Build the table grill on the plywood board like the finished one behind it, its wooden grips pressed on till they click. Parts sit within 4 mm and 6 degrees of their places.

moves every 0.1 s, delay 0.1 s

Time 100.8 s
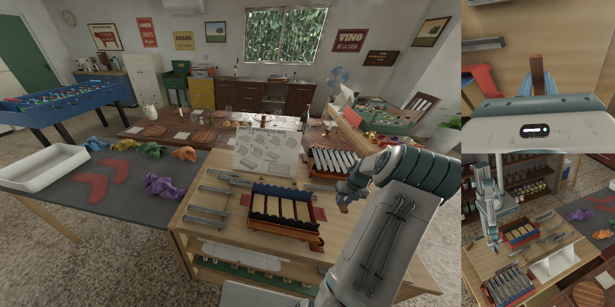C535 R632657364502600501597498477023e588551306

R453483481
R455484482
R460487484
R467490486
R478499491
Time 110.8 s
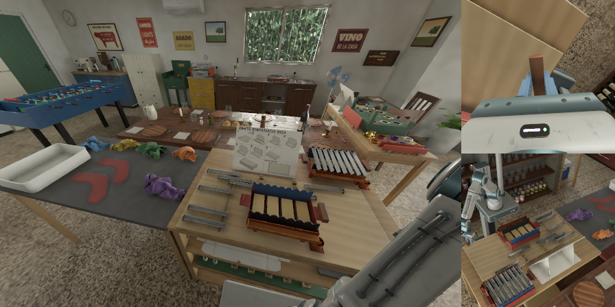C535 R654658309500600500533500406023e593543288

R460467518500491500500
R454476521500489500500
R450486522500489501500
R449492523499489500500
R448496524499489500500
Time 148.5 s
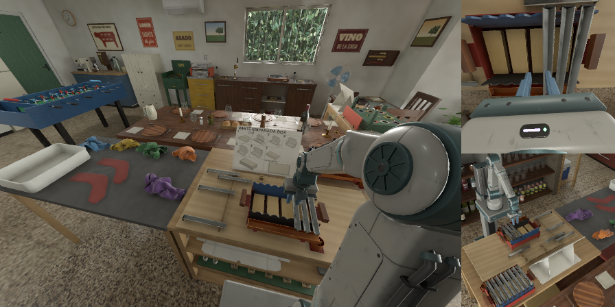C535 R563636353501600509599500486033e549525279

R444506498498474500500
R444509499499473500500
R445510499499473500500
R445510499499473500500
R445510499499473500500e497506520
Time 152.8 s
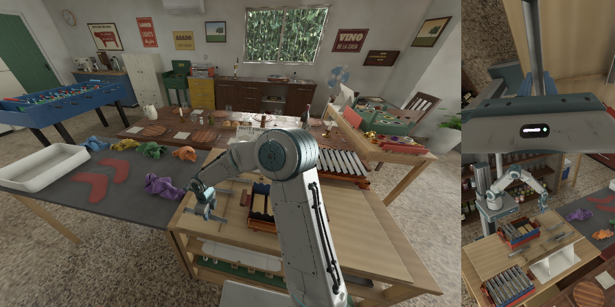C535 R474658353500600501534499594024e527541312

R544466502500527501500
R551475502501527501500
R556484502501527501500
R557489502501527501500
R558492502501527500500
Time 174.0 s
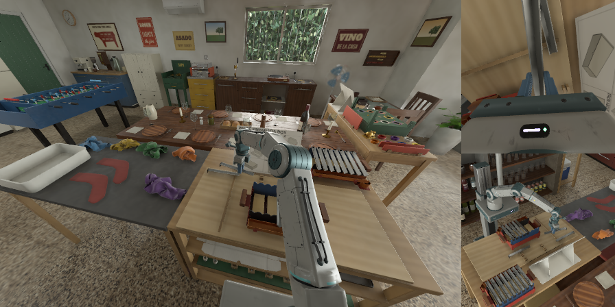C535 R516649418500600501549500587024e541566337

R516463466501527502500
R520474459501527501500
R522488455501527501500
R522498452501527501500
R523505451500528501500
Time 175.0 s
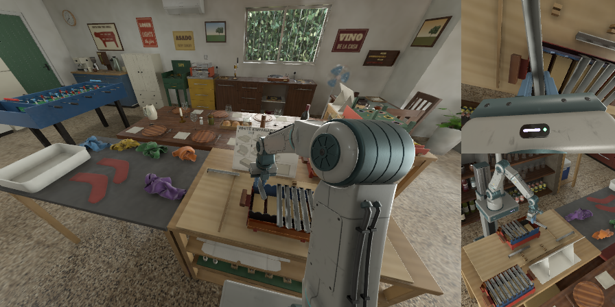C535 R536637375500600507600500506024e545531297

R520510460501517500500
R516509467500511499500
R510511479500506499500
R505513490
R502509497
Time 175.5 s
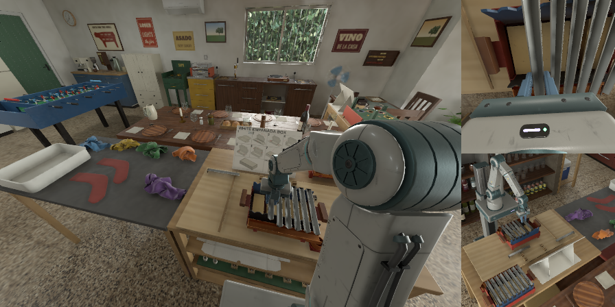C535 R544642356502600508597500478024e545526285

R500503499500500500500
R499499500
hold
hold
hold
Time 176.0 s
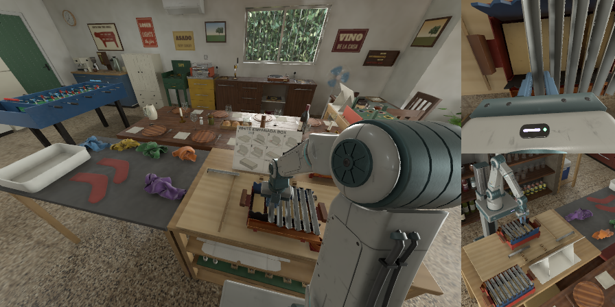C535 R545645355502600508597500477024e545527286

R500500500
R500503501501500500500
R500505501
R501505500
R501505499
R501505500
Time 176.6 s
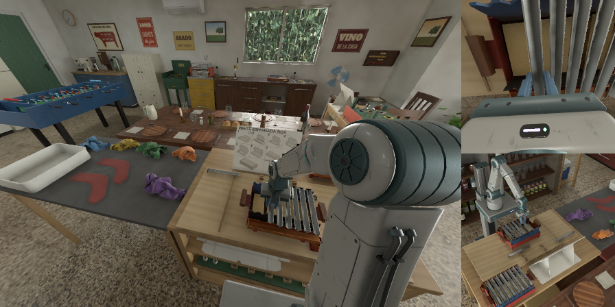C535 R545646356502600508597500477024e545527287

R501504500
R501504500
R501504499501500500500
hold
R500499500
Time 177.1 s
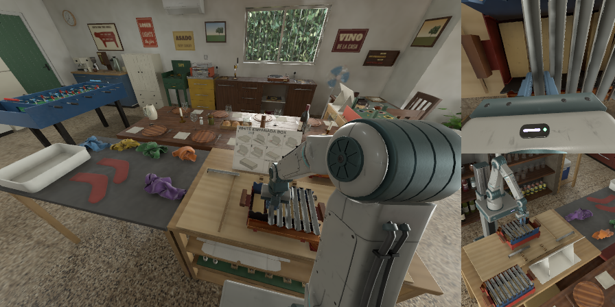C535 R545649356502600509597500478024e545528289

hold
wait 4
R500500500500500500510
R500500500500500500504
hold
R502497500
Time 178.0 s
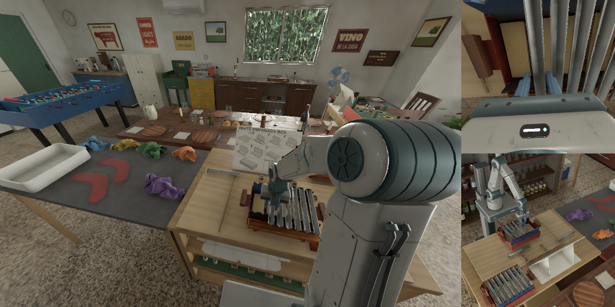C535 R545649356502600509597500478033e545528289

R500491500
R501485501
R503481502500501500500
R511481508499507500500
R523483515498516500512
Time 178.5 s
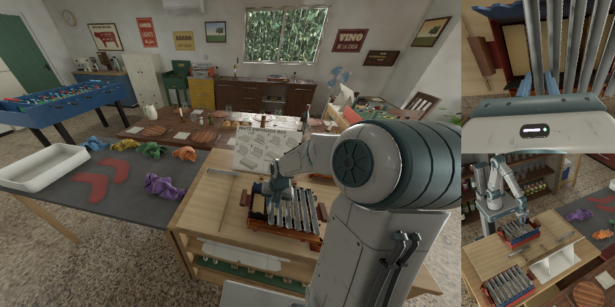C535 R546643356502600509597500477028e545526285

R532488521497524501500
R534491523496529502500
R533493523496531502500
R533495523497532502500
R533496522497533503500
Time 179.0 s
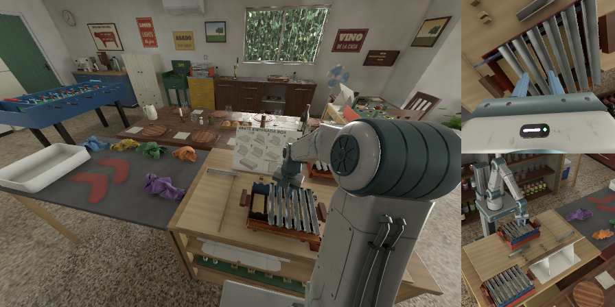C535 R561637366502600502579500439040e548529292

R533496522497533503500
R533496523498532503500
R533496524499532503500
R533497524499532504500
R533497524499532504500
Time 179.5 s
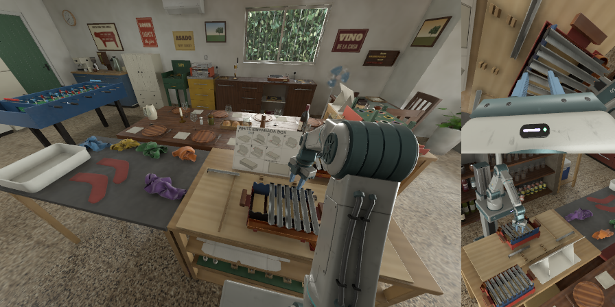C535 R578635377497600498532499405040e554536305

R532498524500530504500
R531498523500527503500
R526501519500521502500
R519506514501513501500
R510507508501506501500
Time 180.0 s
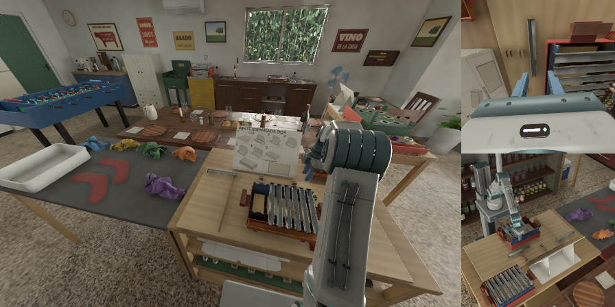C535 R594634389490599501482499402040e561545315

hold
hold
hold
hold
R502502499
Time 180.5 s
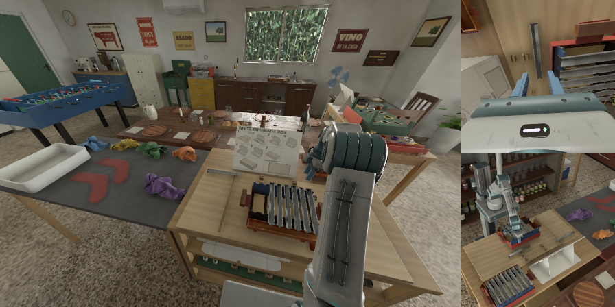C535 R597636391489599502477499403040e563547317

R507511498
R512521498
R517530497
R519535496
R520537496501499499500
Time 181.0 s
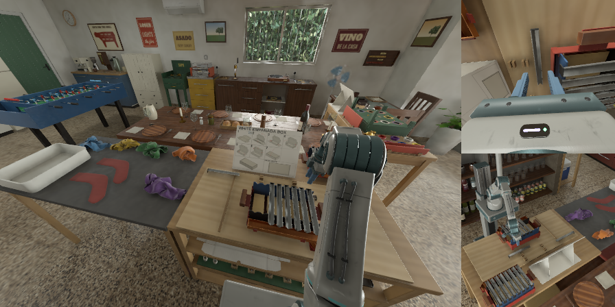C535 R601643390489599502477499403040e566550320

R520537496
R518537496
R516536497
R510533498
R503528499
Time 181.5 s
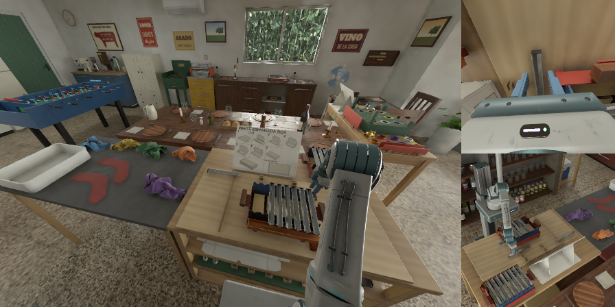C535 R611663388490599502478500402040e573559325

R500520499
R500513500
R500507500
R500502500
hold
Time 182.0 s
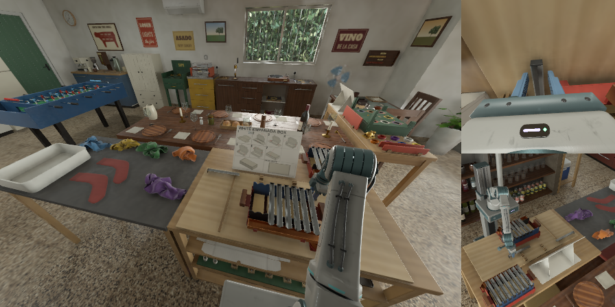C535 R611672388490599502478500402040e575564328

R500499500501500500471
hold
hold
hold
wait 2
R500489500
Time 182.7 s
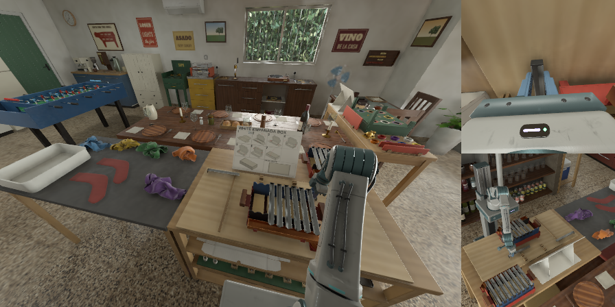C535 R611672388490599503478501402024e575563327

R500476500
R500460500
R500451500
R500445500
R498444500499499501500
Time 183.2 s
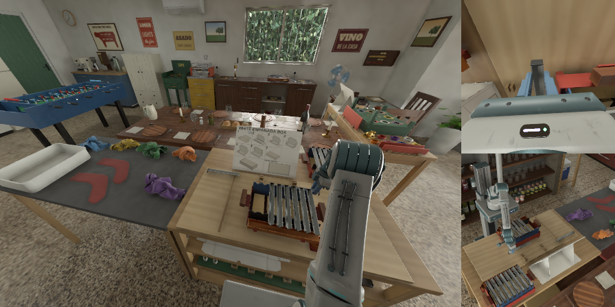C535 R611658388490599503478501402024e573557323

R495444500500496501500
R490447499500492500500
R477456498500482499500
R465469497500473499500
R455486496500467499500
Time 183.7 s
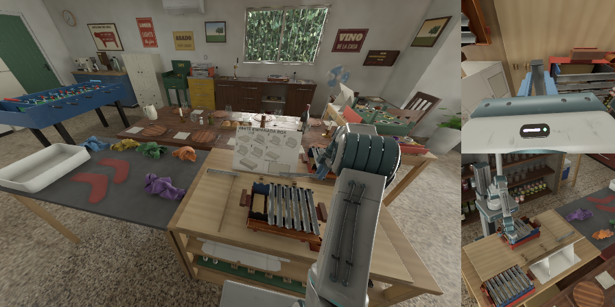C535 R607631387491600502491501400024e567547315

R451498495500466500500
R449504496500466500500
R449504496500466500500
R449504496501466500500
R450504496501466500500
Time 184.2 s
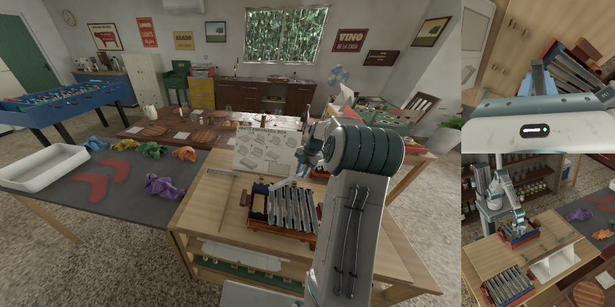C535 R582629386493600497550500413024e558540310

R450504496501466499500
R450504496501466499500
R449504496500468500500
R450506496500471501500
R458512497500479501500
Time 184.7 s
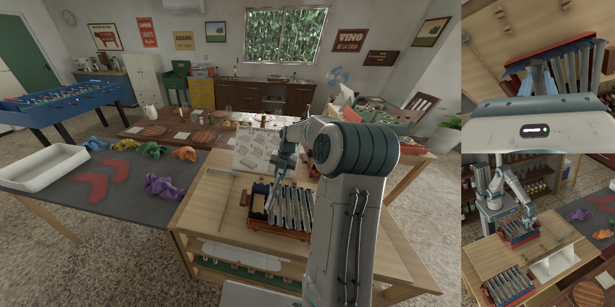C535 R556631384498600496591500458024e550537307

R469518497500489501500
R483521498499496501500
R494519499
R500511500500500500500
hold
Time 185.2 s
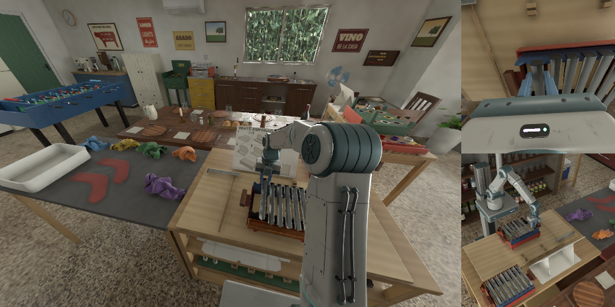C535 R542640383498600495597501478024e547538310

hold
hold
R501502499499500499500
R502504499
R502506499499500499500
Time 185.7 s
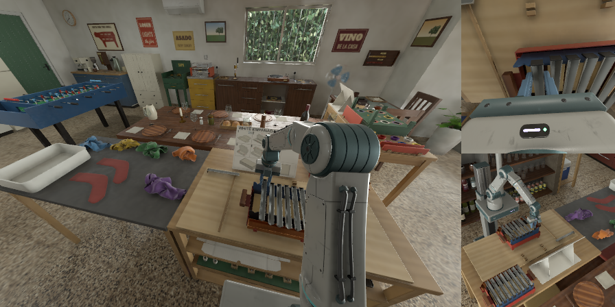C535 R542642383499600496597500478024e547539310

R501506499
R501505499
R501504500500500500500
R501503500
R501502499
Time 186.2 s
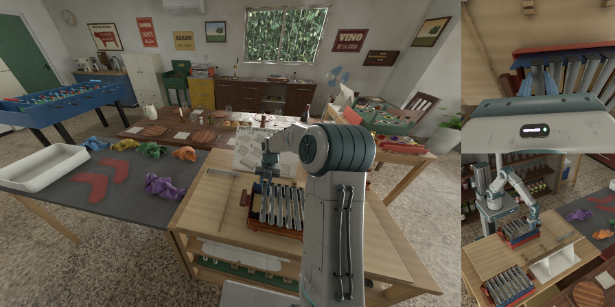C535 R543645383500600495598499478024e547540311

hold
hold
R500499500
hold
R500500500500500500510
R500500500500500500504
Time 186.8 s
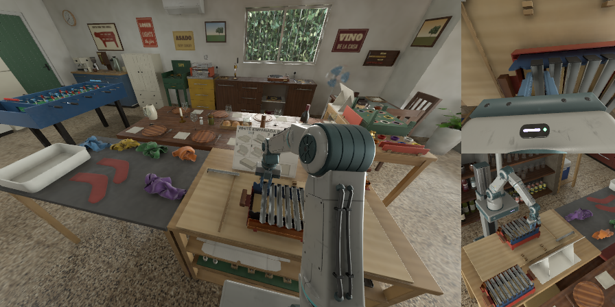C535 R543645383500600496597499478024e547540311

R500499499
R501495499
R500488500
R497482503500499500500
R493482508501497500500
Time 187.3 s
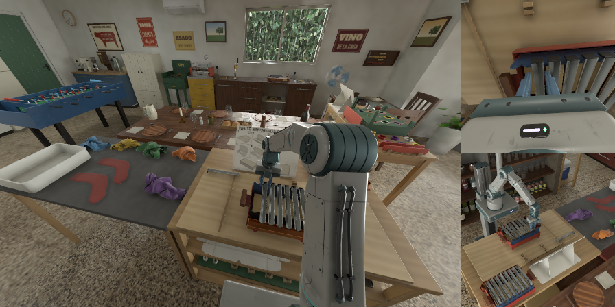C535 R543642383500600496598499478028e547539310

R483489521503489499500
R474497533506481499512
R469504539508474500500
R468507539510469501500
R468509538510467502500e503517521
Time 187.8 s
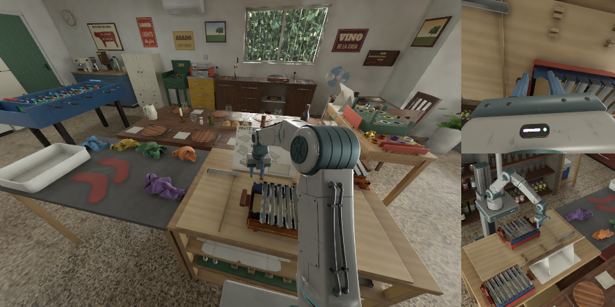C535 R532639397500600504600499508040e544542315

R468510538510467503500e506520522
R468511538510468505500
R467510536509467506500
R467510536509467507500
R467511536508467507500
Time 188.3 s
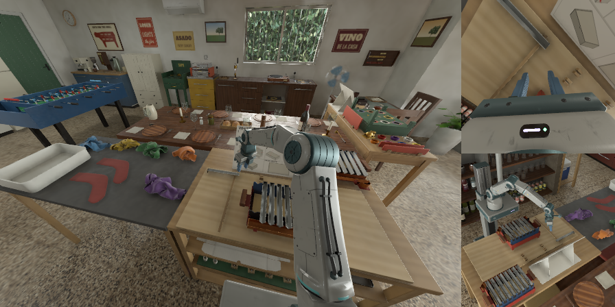C535 R515644417487598517578500563040e546553327

R466512535507468508500
R466513534506468509500
R469515532505471509500
R474517528503476507500
R483520517502485505500
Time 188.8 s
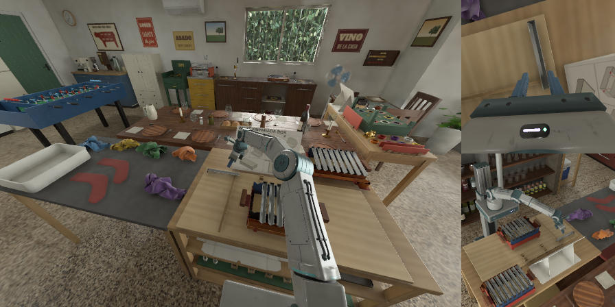C535 R498651434464592513533500594040e547578343

R492520507502492503500
R499512502
hold
R500500500500500500500
hold
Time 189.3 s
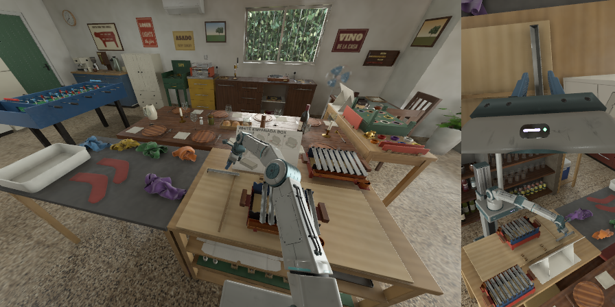C535 R495658437460591510523499597040e544592348

hold
R512504497499500495500
R526509493498500489500
R536514491496500483500
R536518491496500481500
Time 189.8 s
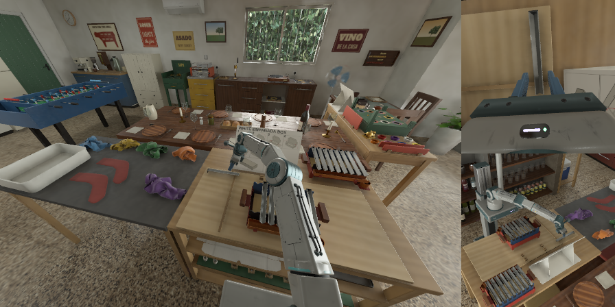C535 R502660436469595508522499597040e544590348

R522523494497500485500
R510524497498500491500
R502521499
R501515500500500499471
R501506500
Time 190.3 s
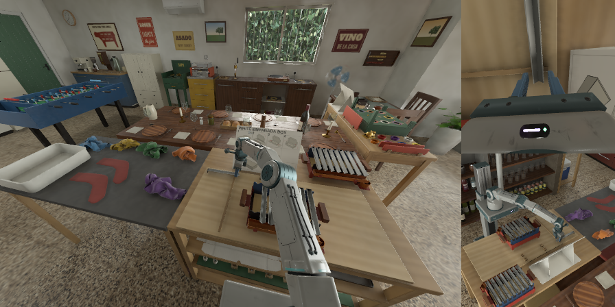C535 R510671433487599504522499597037e541593348

R500502500500500500500
hold
hold
hold
R500491499500501500500
R500478497500503500500
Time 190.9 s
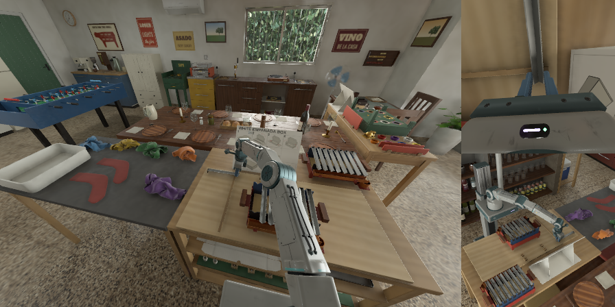C535 R510672433487599504523499597024e540594349

R501462491500508501500
R503454482500513502500
R505455471501520502500
R506461460501524502500
R508471452500527502500
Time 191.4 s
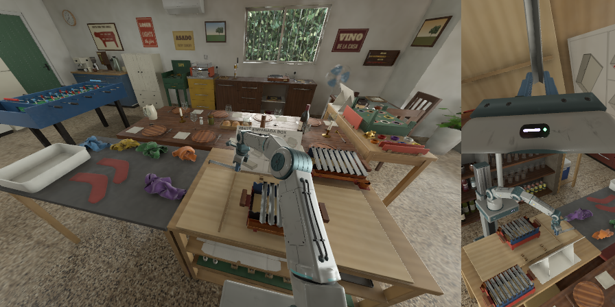C535 R512653424487599508545498589024e544574341

R509479449500527502500
R509486446500527501500
R508489445500526501500
R509490445500526501500
R510491445501527501500
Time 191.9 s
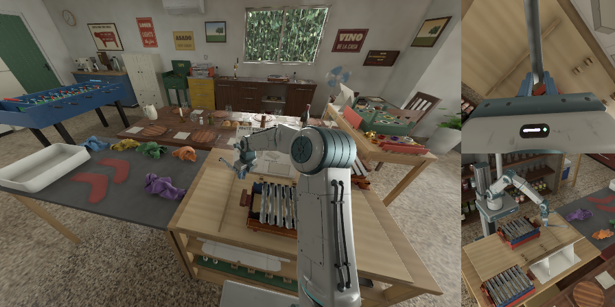C535 R516644397491598515582499558024e546545318

R510491445501527501500
R510491445501527501500
R510491446501527501500
R510491445501526500500
R510492445501525500500
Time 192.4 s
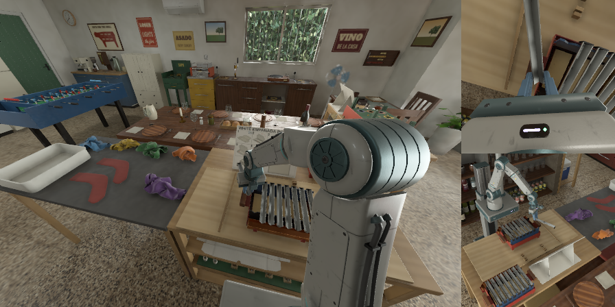C535 R521639369498598520599499512024e541529292

R509495447501524500500
R508501454501518500500
R506507463501512500500
R504514479500506500500
R501516493500503499500
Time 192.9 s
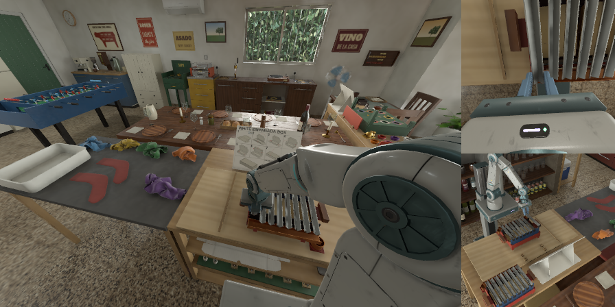C535 R524640345505597522598500479024e539523271

R500512500
hold
hold
hold
hold
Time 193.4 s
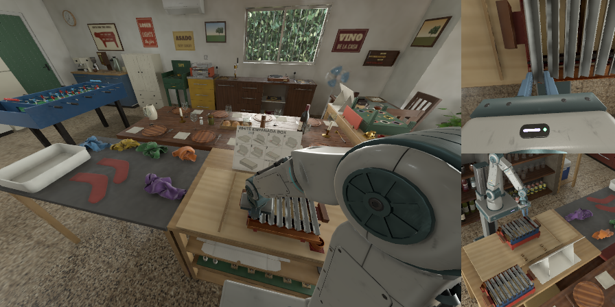C535 R525644345506598521597499477024e538523274

R500499501501500500500
R500501501
R499504502502500500500
R499506502
R500506500502500500500
R501506500
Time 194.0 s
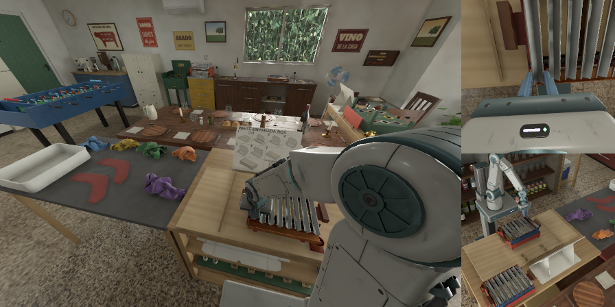C535 R524645345506597522597500477024e538524275

R501505500
R501503500
R501501500
R501500499
hold
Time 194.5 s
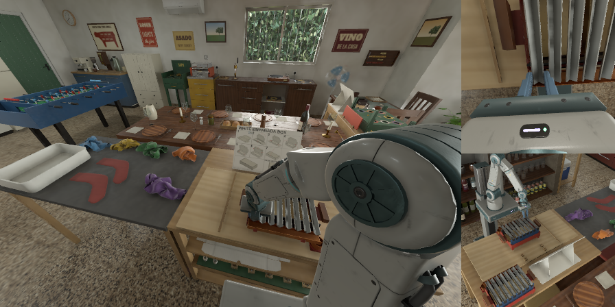C535 R525648345506597523597500478024e538524277

R500500500
hold
hold
R500499500500500500510
R500499500500500500504
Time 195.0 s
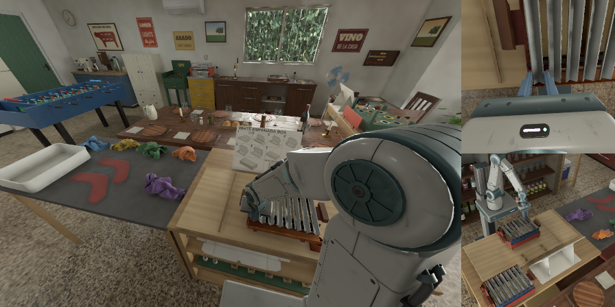C535 R525648345506597523597500477024e538524277

R500497500
R501492500
R500484500
R500476500
R504468502498500500500
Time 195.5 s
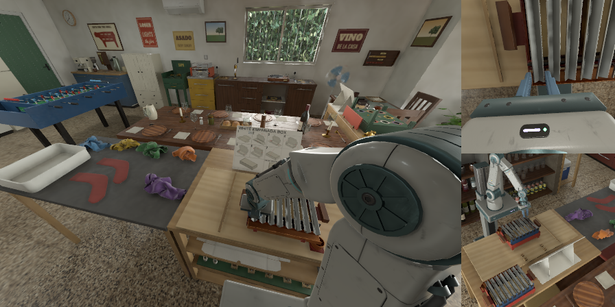C535 R525645345506597523597500477028e538524274

R511458503494500501500
R521455507491500502540
R533460512490500503540
R540469515490500503540
R542477515490500502540
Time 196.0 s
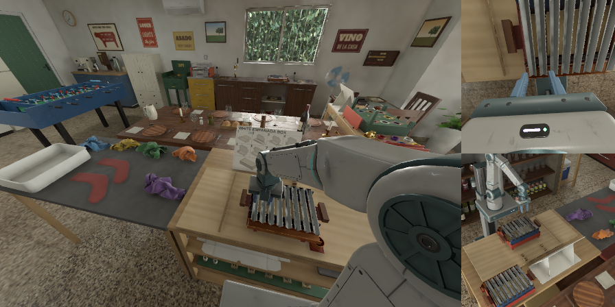C535 R533625348503599513597500477058e541522265

R537482513492500501540
R529487510495500501514
R519492507
R509496503
hold
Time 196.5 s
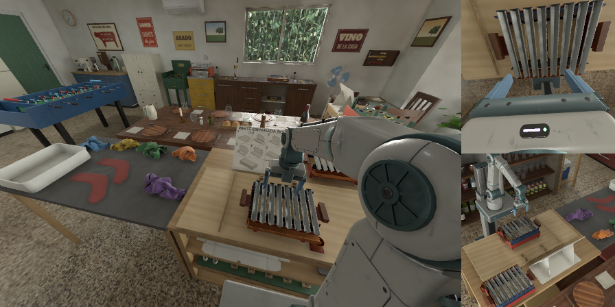C535 R550616353500600501597500477110e543523272

hold
hold
hold
hold
hold
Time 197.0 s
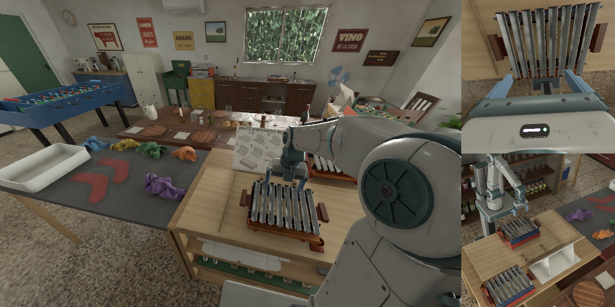C535 R550616354500600501597500477110e543523272

hold
hold
hold
hold
hold
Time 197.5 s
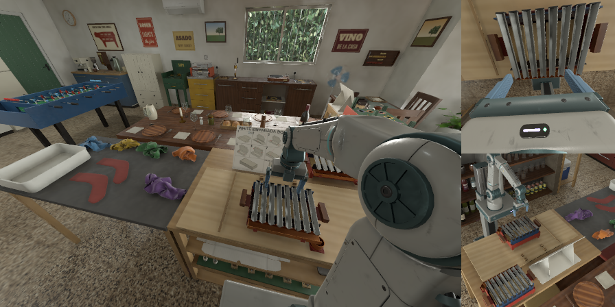C535 R550616354500600501597500477110e543523272

done
